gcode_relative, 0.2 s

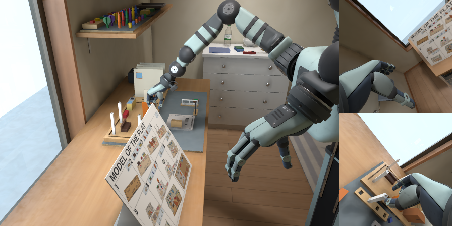R 568 -394 918, 0 0 -100, 96 -26 0, 15, tips 12 20 105, 13 59 106, 6 37 62, -8 34 55. L 433 357 1160, 0 0 -100, -100 0 0, 81, tips 13 10 103, 18 -89 104, 3 -89 105, -11 -90 102. Base. Camera 624 717 1458, -10 -88 -46, -99 11 -1

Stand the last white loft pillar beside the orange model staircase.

T1 G91 G1 X-1.3 Y0.1 Z-14.9 A-0.4 B-0.3 C0.5 S15.6
